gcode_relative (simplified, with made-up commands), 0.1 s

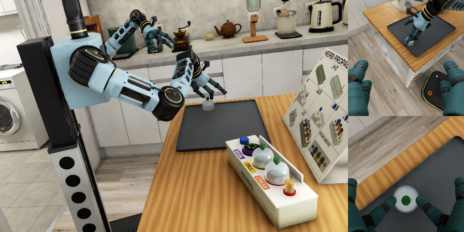R 540 55 934, 44 27 -85, 52 -85 0, 112, tips 19 -80 124, 19 79 125, -19 24 131, -19 -24 131. L 406 322 1139, 36 -66 -66, -86 -51 3, 112, tips 19 66 131, 19 -66 131, -19 -66 131, -19 66 131. Camera 160 -1163 1385, 15 91 -39, 96 -22 -15

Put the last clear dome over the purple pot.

T1 G91 G1 X0.2 Y0.2 Z-0.3
